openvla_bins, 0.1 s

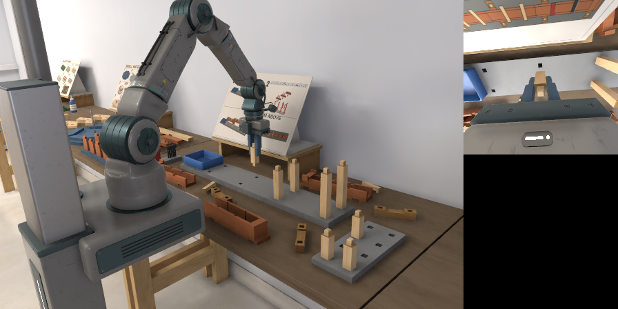R 83 -10 1366, 5 95 31, 65 21 -73, 21. Base. Camera 548, -5 -95 -32

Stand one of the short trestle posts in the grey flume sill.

128 135 131 128 128 128 24 128 128 128
